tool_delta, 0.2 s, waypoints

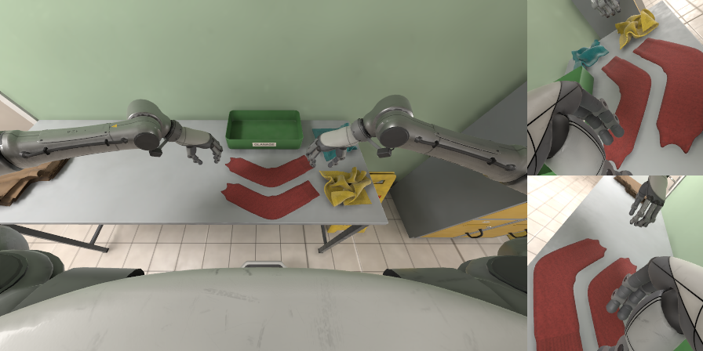R 202 485 359, 1 100 0, -98 1 20, 40, tips 14 23 134, 25 79 135, 6 79 135, -11 79 132. L -205 513 394, -1 100 1, -95 -1 -30, 40, tips 14 -23 134, 25 -79 135, 6 -79 135, -11 -79 131. Base. Head 0 57. Camera 1454, 0 84 54, 100 0 0

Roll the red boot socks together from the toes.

R505504516500500485500t500499500m500500500r500500500 L520486512500501517501t500500500i500500500m500501500 E500500
